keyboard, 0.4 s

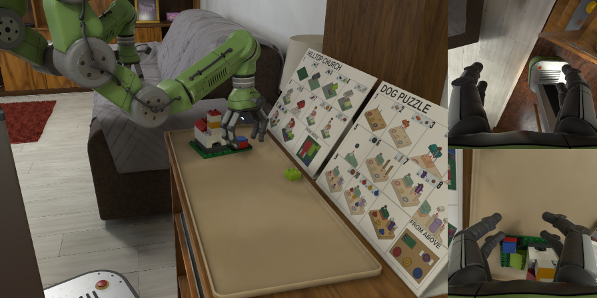R 60 451 1082, 4 100 -7, -84 0 -54, 67, tips 19 -42 146, 18 41 146, -18 41 146, -18 -41 146. L -333 401 1442, 0 100 0, 56 0 -83, 126, tips 18 74 147, 18 -74 147, -18 -74 147, -18 74 147. Base. Camera 523, 0 41 91, 100 0 0

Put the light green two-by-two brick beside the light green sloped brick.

R> d40 s42 k5 e36 l1 z3
